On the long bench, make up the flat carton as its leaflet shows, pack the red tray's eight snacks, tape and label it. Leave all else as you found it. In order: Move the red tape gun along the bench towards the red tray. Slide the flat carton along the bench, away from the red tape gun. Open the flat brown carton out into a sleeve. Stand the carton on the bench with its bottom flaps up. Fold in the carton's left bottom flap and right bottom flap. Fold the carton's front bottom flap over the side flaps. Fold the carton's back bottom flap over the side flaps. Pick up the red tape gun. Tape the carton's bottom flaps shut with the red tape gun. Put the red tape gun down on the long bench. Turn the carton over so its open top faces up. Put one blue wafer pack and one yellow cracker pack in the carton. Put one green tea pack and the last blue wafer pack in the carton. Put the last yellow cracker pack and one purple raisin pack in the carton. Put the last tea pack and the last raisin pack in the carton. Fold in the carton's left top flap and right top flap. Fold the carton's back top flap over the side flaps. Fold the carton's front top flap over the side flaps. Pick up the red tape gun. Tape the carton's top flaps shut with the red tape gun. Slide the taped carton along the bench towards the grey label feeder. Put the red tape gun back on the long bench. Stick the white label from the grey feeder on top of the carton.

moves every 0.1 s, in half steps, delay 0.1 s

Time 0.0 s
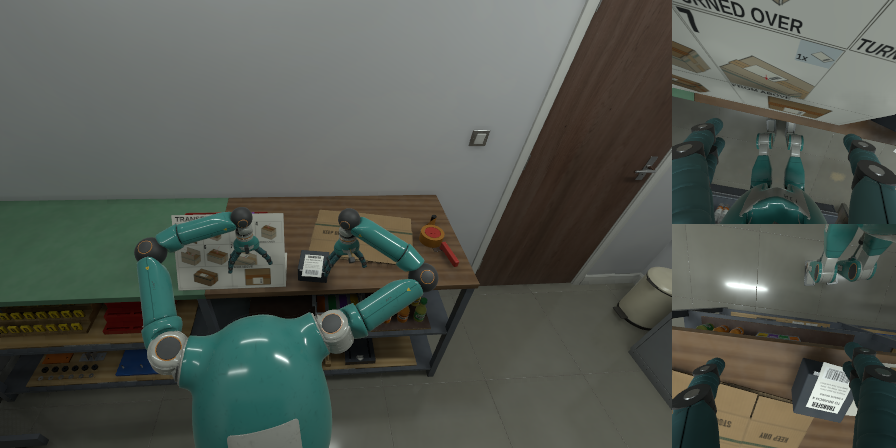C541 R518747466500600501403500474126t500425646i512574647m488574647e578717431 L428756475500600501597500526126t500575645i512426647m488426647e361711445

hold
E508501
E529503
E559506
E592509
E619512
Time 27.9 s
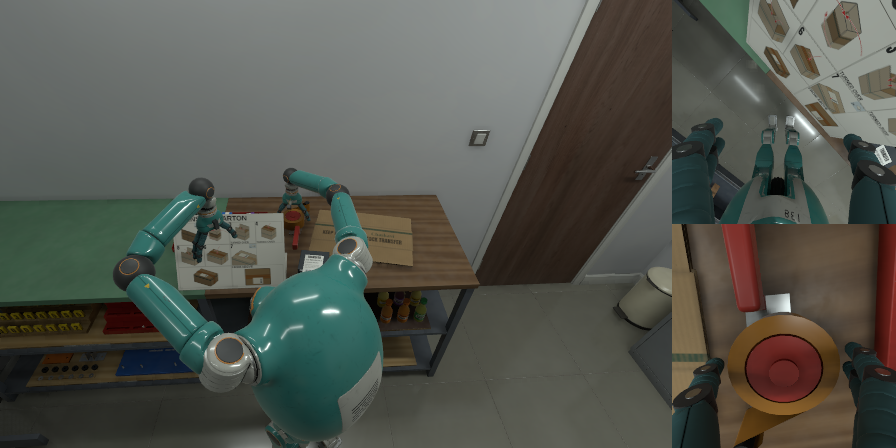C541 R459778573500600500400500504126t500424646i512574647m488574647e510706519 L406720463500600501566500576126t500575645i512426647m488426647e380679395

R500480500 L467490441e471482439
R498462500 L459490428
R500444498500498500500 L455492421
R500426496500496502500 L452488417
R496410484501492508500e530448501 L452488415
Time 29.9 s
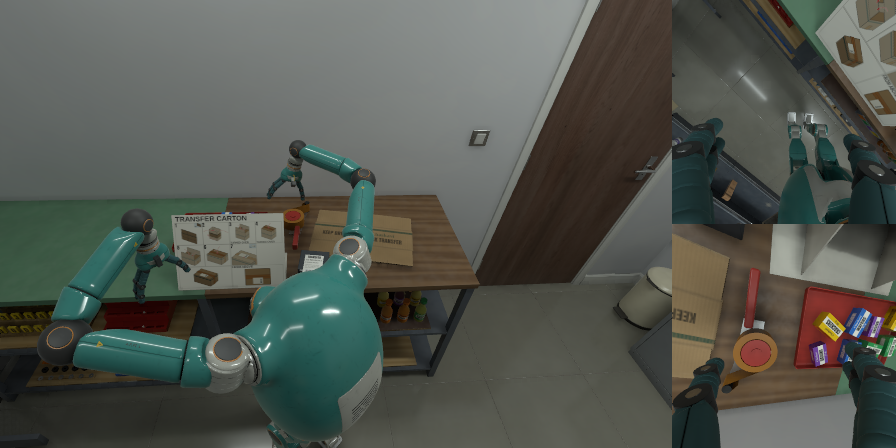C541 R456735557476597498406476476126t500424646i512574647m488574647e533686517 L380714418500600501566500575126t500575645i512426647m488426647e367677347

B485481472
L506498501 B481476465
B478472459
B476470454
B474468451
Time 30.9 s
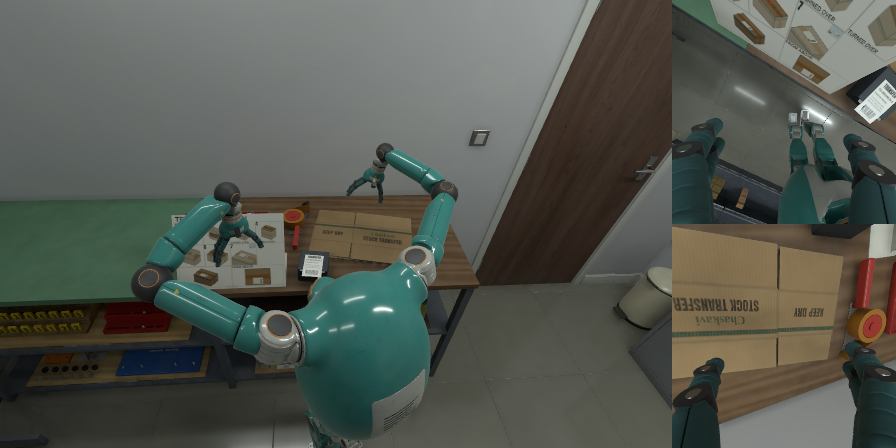C541 R547735561476597506403476506126t500424646i512574647m488574647e608686500 L433713452500600501586500552126t500575645i512426647m488426647e398677388

B479475461
B483478467
B487483474
B491488481
B495493490
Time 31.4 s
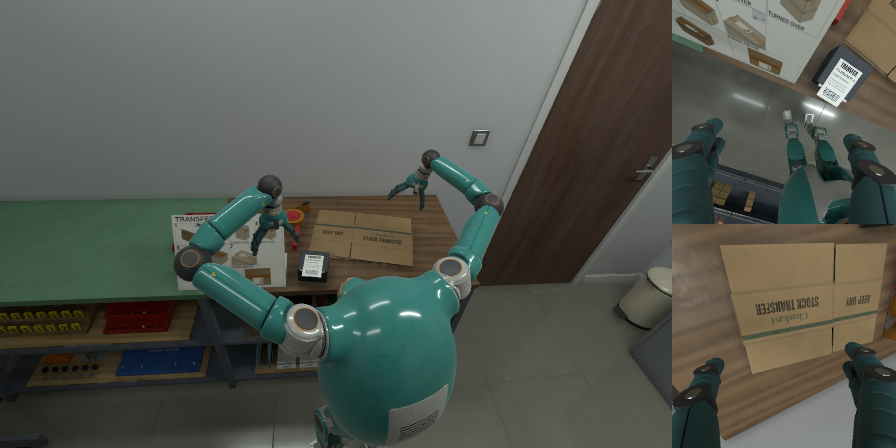C541 R588735553477597509405476520126t500424646i512574647m488574647e639686484 L459713461500600501592500539126t500575645i512426647m488426647e416677404

B498497496
B500496495
B500491490
B499486483
B499481477
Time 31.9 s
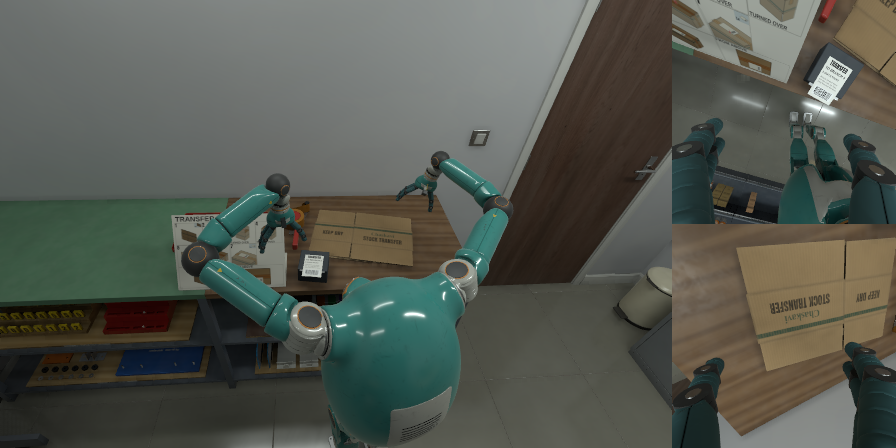C541 R596735552478597510406476523126t500424646i512574647m488574647e646686481 L464714464500600501593499536126t500575645i512426647m488426647e420677408

B499476472
B498472468
B498470464
B498468461
B498465458
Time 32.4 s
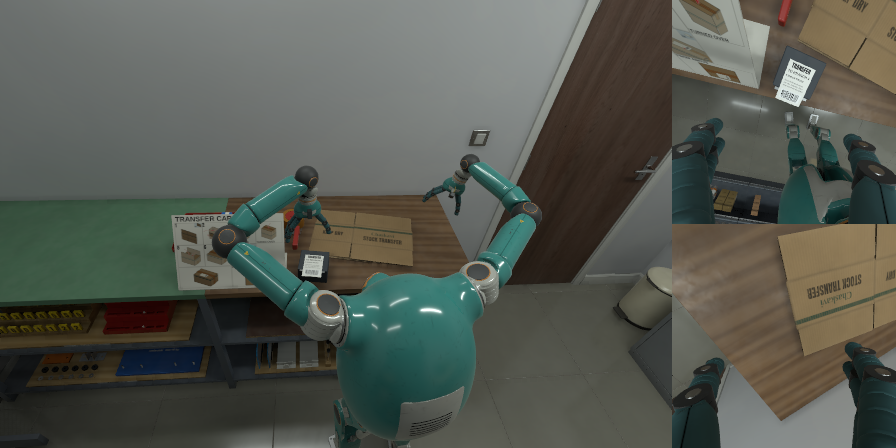C541 R628735549479597512409476533126t500424646i512574647m488574647e669686473 L487714477500600501597500525126t500575645i512426647m488426647e436677426

B498464457
B497464457
B497465458
B498466459
B498467461
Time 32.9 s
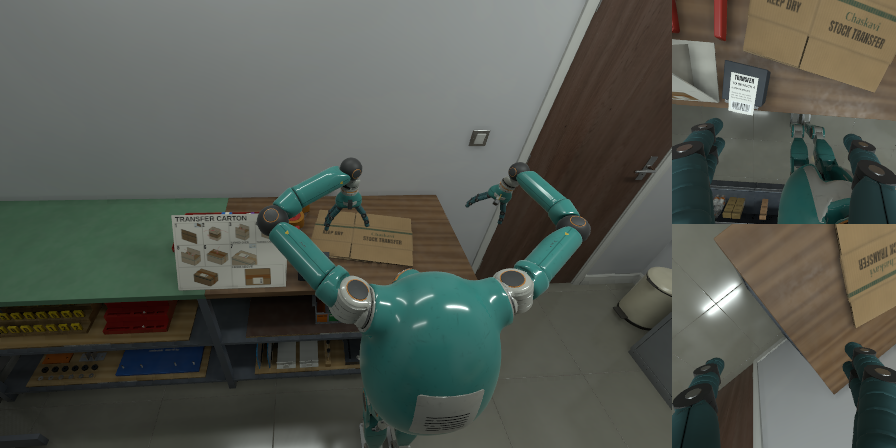C541 R672735538481597516415476548126t500424646i512574647m488574647e700686457 L521714490500600500600500509126t500575645i512426647m488426647e463677449

B498470464
B498473467
B499477471
B499481477
B499485482
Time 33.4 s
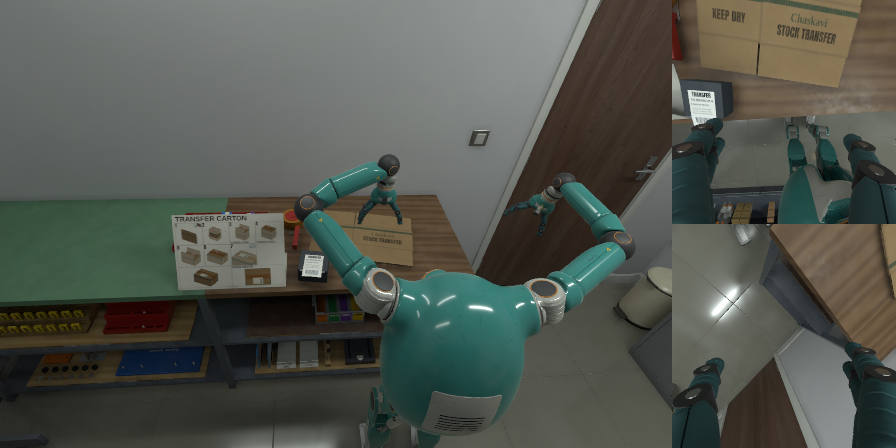C541 R707735524483597518423476559126t500424646i512574647m488574647e723686440 L551713497500600501600500495126t500575645i512426647m488426647e487677464

B499490488
B500495494
hold
hold
hold
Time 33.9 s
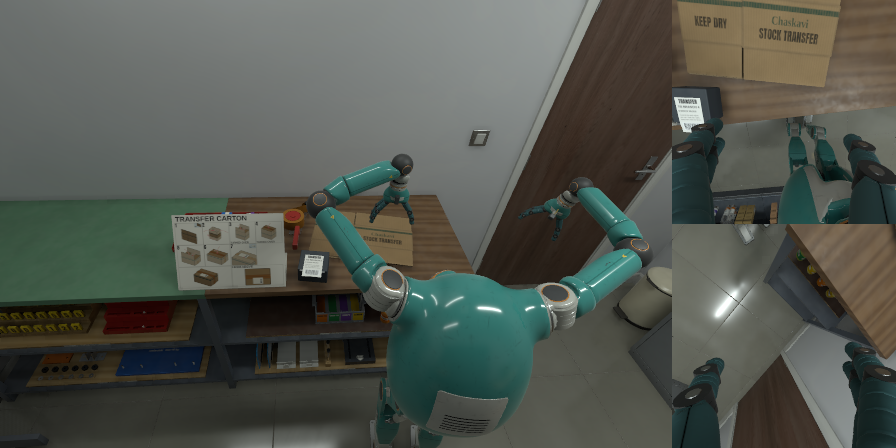C541 R717735519484597519425476562126t500424646i512574647m488574647e730686434 L560713498500600501600500491126t500575645i512426647m488426647e495677468

hold
hold
hold
hold
hold
L503500499498500499500
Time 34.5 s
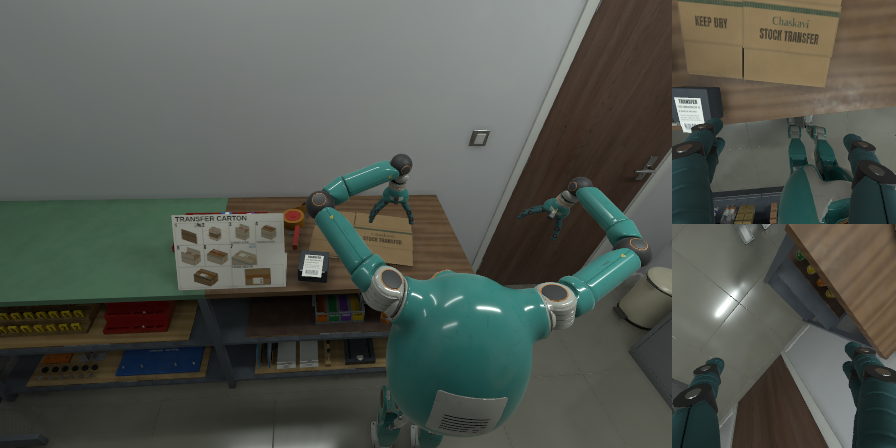C541 R716735519484597519425476562126t500424646i512574647m488574647e730686434 L559714498500600501600500491126t500575645i512426647m488426647e494677468

L507504495497500496500
L513508489493502492500
L519510486491502488500e495502497
L527510481489500482500e494498494
L534510476485500478500e492502493
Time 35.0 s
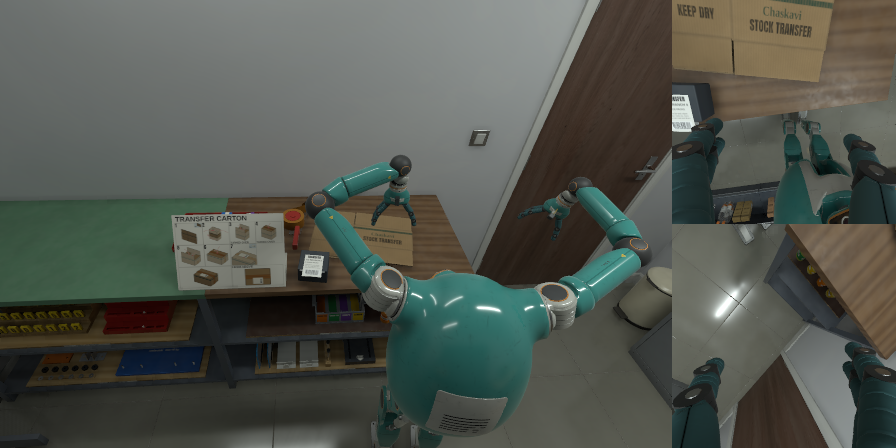C541 R716735519484597519425476562126t500424646i512574647m488574647e730686434 L562715496506600496599494490126t500575645i512426647m488426647e494677468

L540510470481500473500e491506495
L545508468478498469500e490506494
L550506464475494467500e490506494
L555494464472492464500e489504491
L559488464470488460500e488510493
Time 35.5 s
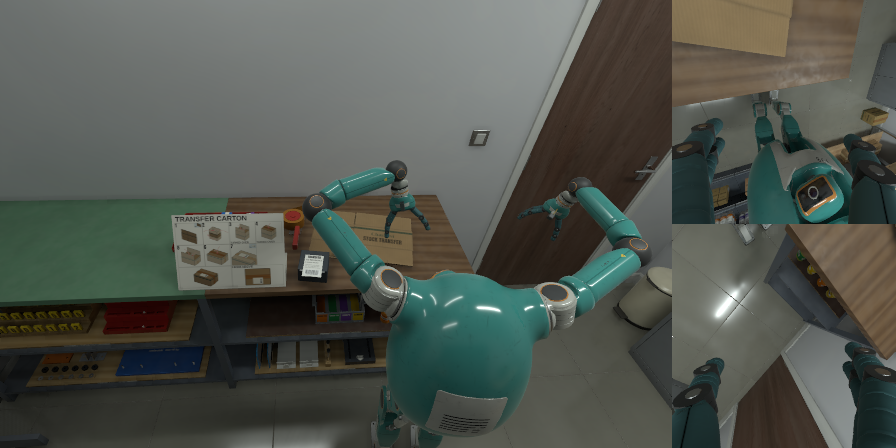C541 R716735519484597519425476562126t500424646i512574647m488574647e730686434 L575717487531592478594467496126t500575645i512426647m488426647e492678466

L562480471469482457500e486512492
L562472480465476455500e484512491
L558462491461470455500e484510488
L553458507458464456500e484512488
L548452525458458456500e483510486
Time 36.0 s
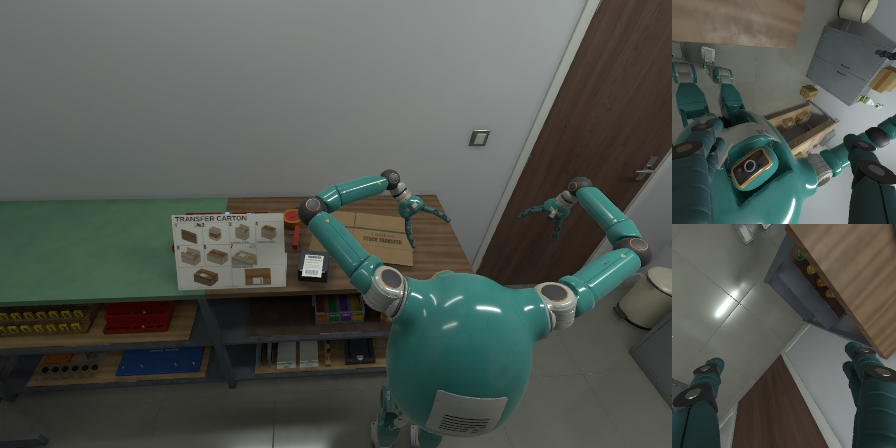C541 R716735519484597518425476562126t500424646i512574647m488574647e730686434 L593710480569562463572436528126t500575645i512426647m488426647e488681464

L539458545456450459500e483512486
L526464568454444463500e481512485
L510476588451438468500e483512486
L492492604450434474500e485512487
L474508616450430479500e484510484
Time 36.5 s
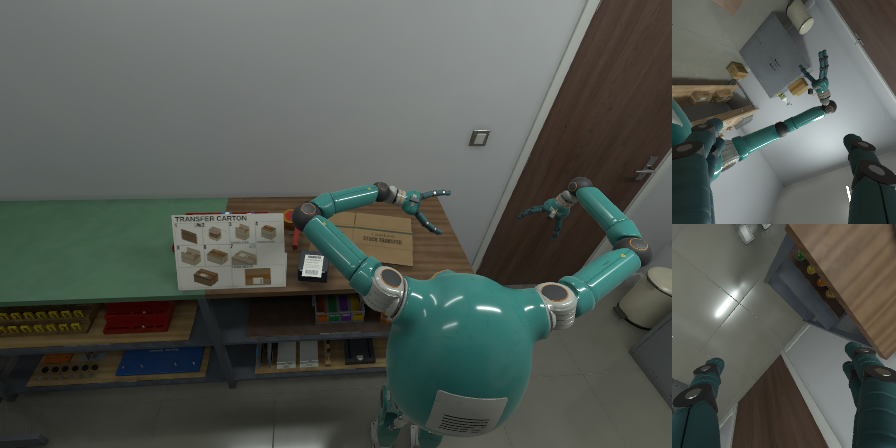C541 R716735519484597518425476562126t500424646i512574647m488574647e730686434 L602698496598519489520442579126t500575645i512426647m488426647e483684460

L457528622449426485500e485508485
L439544622450426490500e487506486
L423562617451428498500
L408570607451428505500
L400574588452432508500e494504494
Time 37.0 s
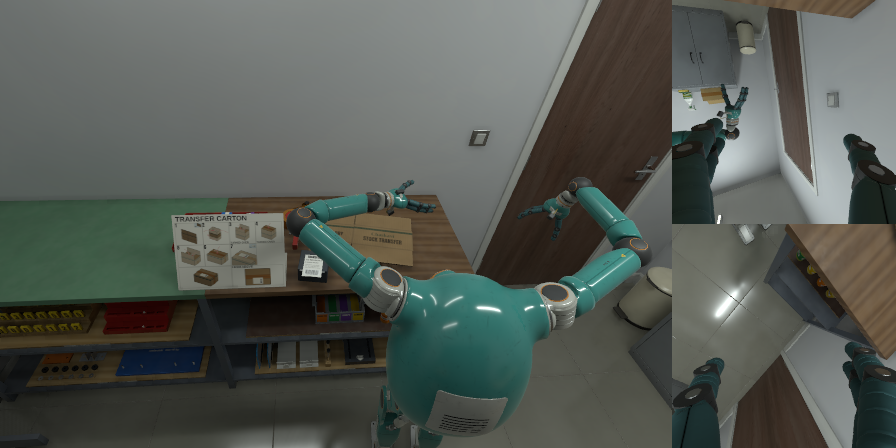C541 R716735519484597519425476562126t500424646i512574647m488574647e730686434 L588707530586516548454486588126t500575645i512426647m488426647e480685456

L399572569455438511500e497508498
L399574549453444515500e500502500
L405560530452450516500e502496501
L412560510452456516500e504498505
L424550492453464515500e506496506
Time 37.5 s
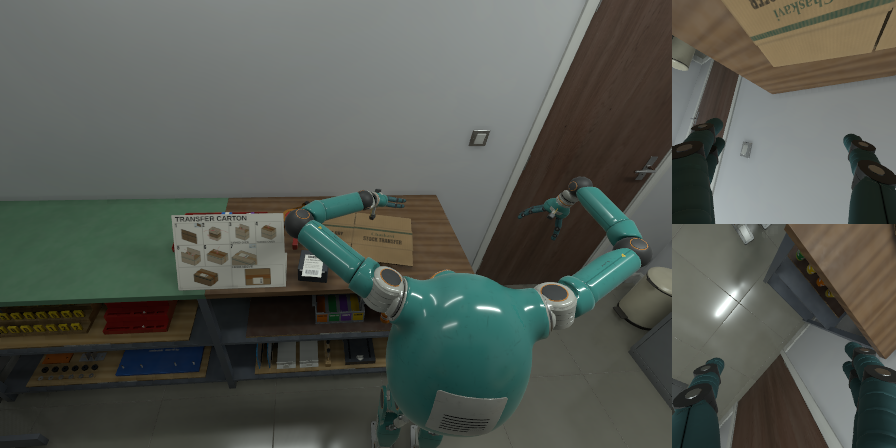C541 R716735519484597519425476562126t500424646i512574647m488574647e730686434 L559728548546553572413510549126t500575645i512426647m488426647e479686455

L434538479453470515500e503494502
L444534464452478512500e506496506
L454526456453484510500e504496505
L458518451456488510500e502496501
L467510449459492507500e502496501
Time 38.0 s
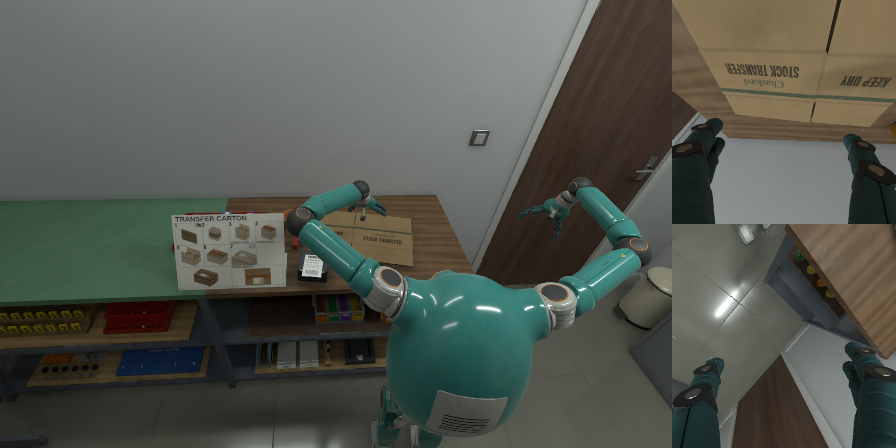C541 R716735519484597518425476562126t500424646i512574647m488574647e730686434 L541740540522585549403514519126t500575645i512426647m488426647e480685456

L472502448460494505500e502496501
L476500450464498503500
L480494454469500501500
L483494456472502500500
L487492463475502500500
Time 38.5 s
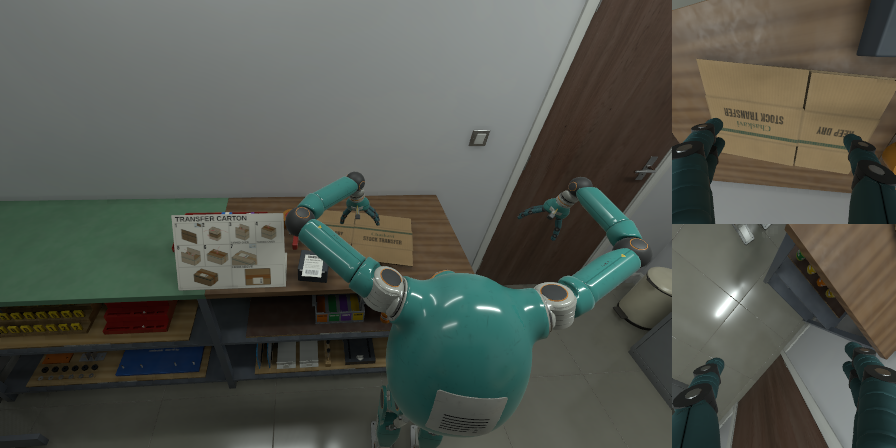C541 R716735519484597519425476562126t500424646i512574647m488574647e730686434 L534741525517597517402515510126t500575645i512426647m488426647e479684455

L490492469479502500500
L493492475484502500500
L495494484489502499500
L497496489494502499500
hold
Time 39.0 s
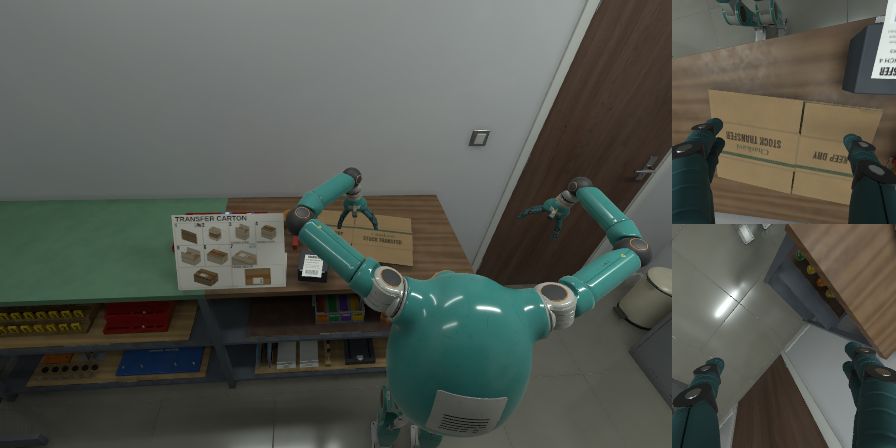C541 R716735519484597519425476562126t500424646i512574647m488574647e730686434 L531739517518598500402518510126t500575645i512426647m488426647e479683455

hold
R496500500
R478502499500496500500
R453504499501492503500 L500500500
R430508498500490504500
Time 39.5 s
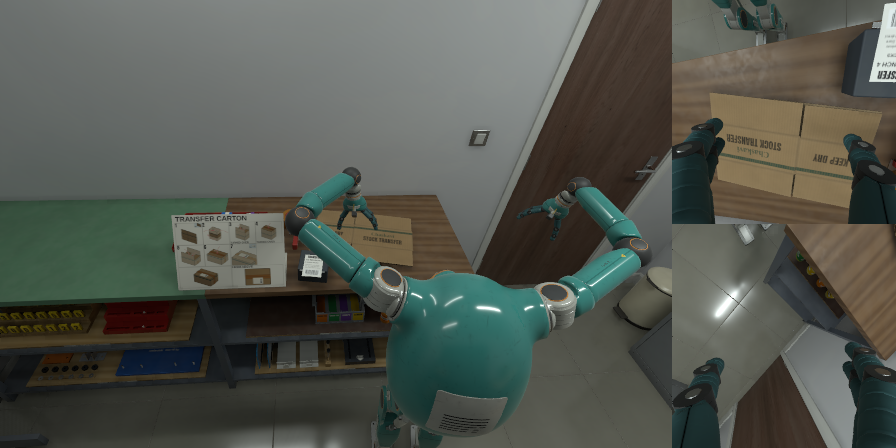C541 R714735519484597518424476561126t500424646i512574647m488574647e730686434 L531739516518598498402518510126t500575645i512426647m488426647e479683455

R414508498500486504500
R402510498502484505500
R396510497502484505500e487500520
R396510494501484507500e484498525
R395508496501482507500e481502530
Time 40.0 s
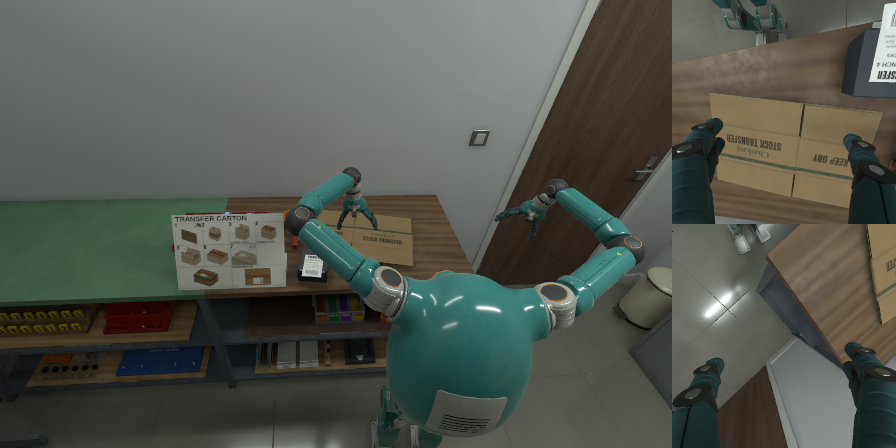C541 R690738519478596517418472550126t500424646i512574647m488574647e728687438 L531739516518598498402518510126t500575645i512426647m488426647e479683455

R395516496499482506500e477510537
R395508499502484505500e474508538
R396510497502484505500e470508541
R395514496501484507500e467510543
R395510499501484507500
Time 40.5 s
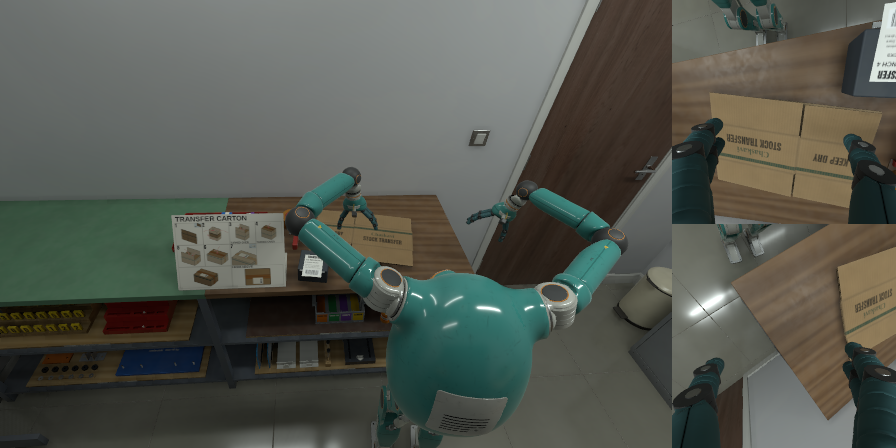C541 R660741517470595513413468536126t500424646i512574647m488574647e721689449 L531739516517598498402518510126t500575645i512426647m488426647e479683455

R396510497502482505500
R396510497502482505500
R396510497501484507500
R398510498501486507500e447508541
R405510497502486505500e444504538
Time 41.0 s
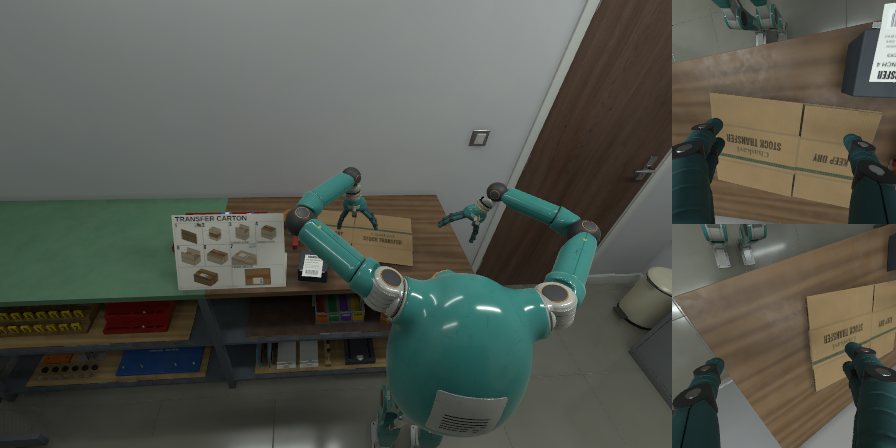C541 R631744517463593508410462521126t500424646i512574647m488574647e708693461 L531739516517598499402518510126t500575645i512426647m488426647e479683455

R419508498502486505500
R430506498502488505500
R444506498501492503500
R457504499501494503500
R477502501
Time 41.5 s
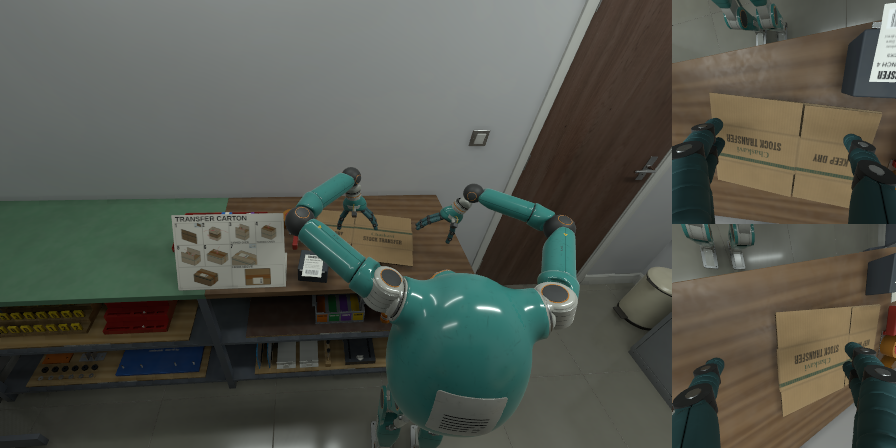C541 R609746516459591504410459511126t500424646i512574647m488574647e694695470 L531739516518598498402518510126t500575645i512426647m488426647e479683455

R493502501
hold
hold
Lt500494503i500503502m500503502
Lt500466510i500516506m500516506
Lt500433508i500538510m500538510
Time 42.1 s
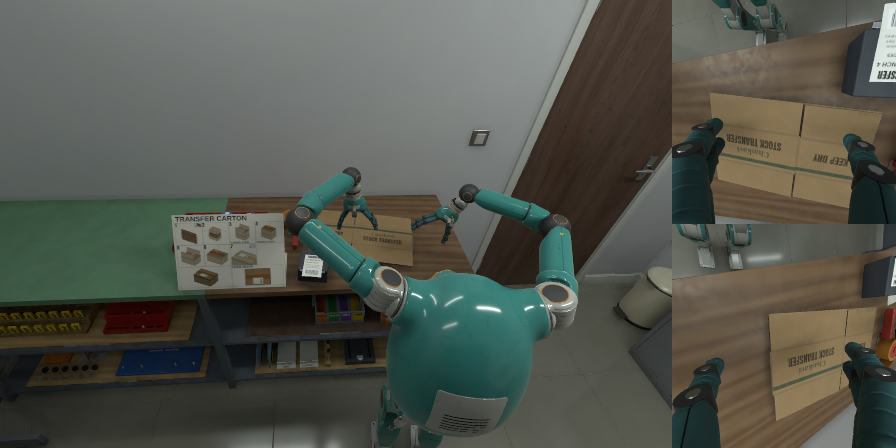C541 R606746516458591504410458509126t500424646i512574647m488574647e692696471 L531739516518598499402518510126t500574646i512426647m488426647e479683455

Lt500410491i500550508m500550508
Lt500416474i500546503m500546503
Li500529500m500529500
hold
Lt500484488
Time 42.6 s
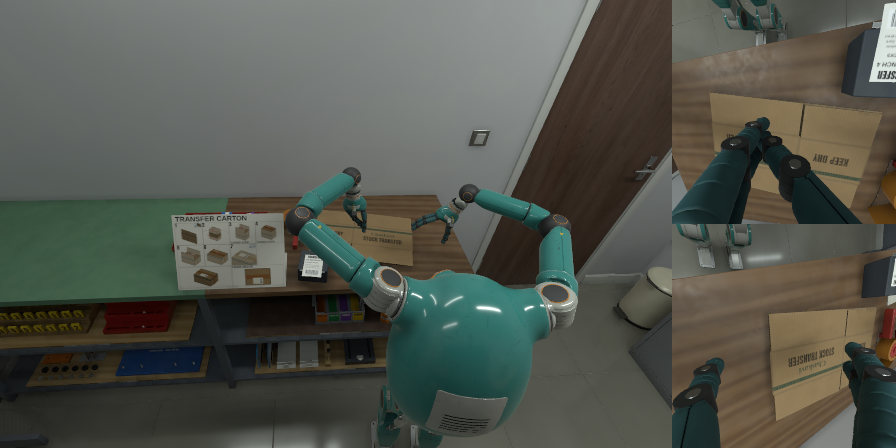C541 R606746516458591504410458509126t500424646i512574647m488574647e692696471 L531739516518598498402518510000t500477643i512475657m488475657e479683455

Lt500484488i500512499m500512499
R500510500e502516505 L500510500497500501500t500486489i500511499m500511499e498520508
R500530500497498501500e505558516 L501530503t500483486e493552517
R500552500496498500500e509598528 L501550503496500500500t500485488i500510499m500510499e487578523
R501556503496500500500e510610531 L499554502t500484486e484586521
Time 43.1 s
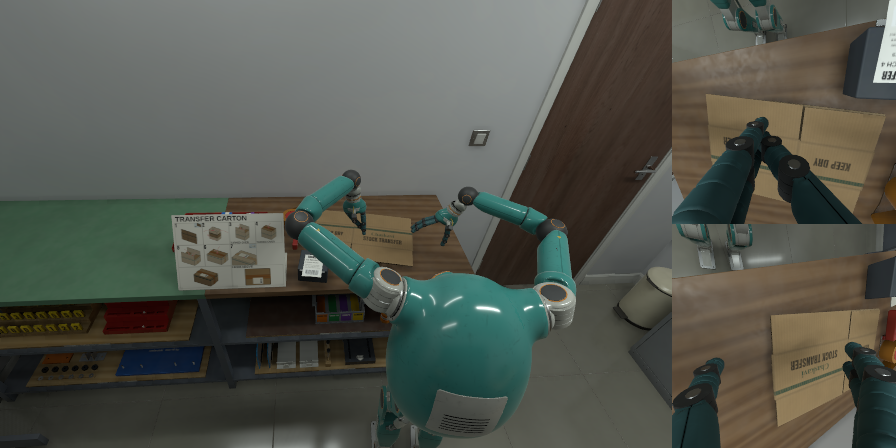C541 R606751516458591502410458509126t500424646i512574647m488574647e693701472 L531744516517598497402518509000t500477642i512474658m488474658e479688457

R502550501500500500500e508604527 L500550500t500483485e485582515
R501534498e506582522 L501536498t500483485e488568509
R499530497e503572520 L499530497t500483485i500509499m500509499e491560509
R500528500503500499500e499568518 L498528499502500501500t500484485e493558508
R500528500503500499500e497568517 L500530500t500483484e493560508
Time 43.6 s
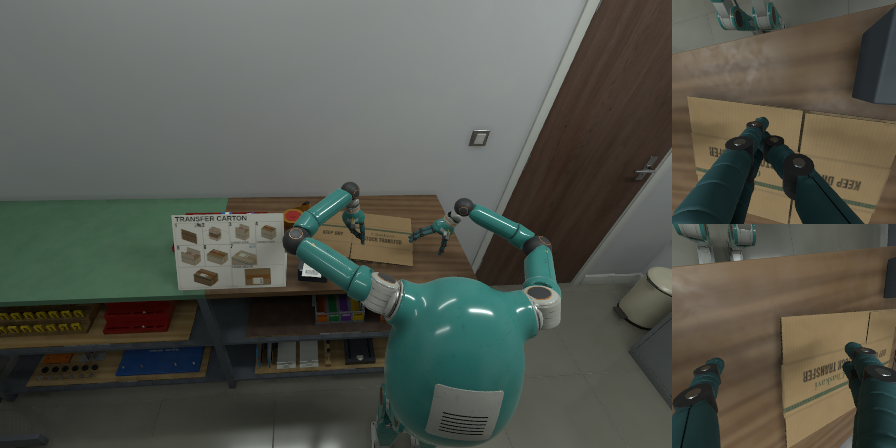C541 R606764516458591502410458510126t500424646i512574647m488574647e695728479 L531756516517598496402518509000t500477642i512474658m488474658e475710461

R500520500503500499500e495562518 L500522500503500499500t500484485e495560509
R500508500503500499500e492550514 L501508498503500499500t500483484e498554508
R500496500e493526508 L501496498t500485486e501530507
L500496500t500487487e501508503
Lt500486486i500508500
